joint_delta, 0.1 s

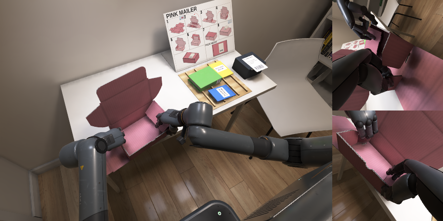R joints 17 13 -49 110 0 -79 36, 488 39 846, 0 0 -100, 93 38 0, 39, tips 24 46 119, 29 103 125, 6 99 124, -13 40 67. L joints 6 37 -8 106 68 -65 -87, 565 246 826, 55 -1 -84, 2 100 0, 0, tips 17 -39 123, 24 -52 124, 6 -52 124, -13 -53 119. Torso joints 659. Base. Camera 167 225 1501, 52 -28 -81, -48 -88 0

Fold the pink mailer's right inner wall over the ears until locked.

R491509496500492528498484t499502500i500500500m500494501r500500499 L502499499491501500499501t507473487i499513494m500512494r500503499 B500500500
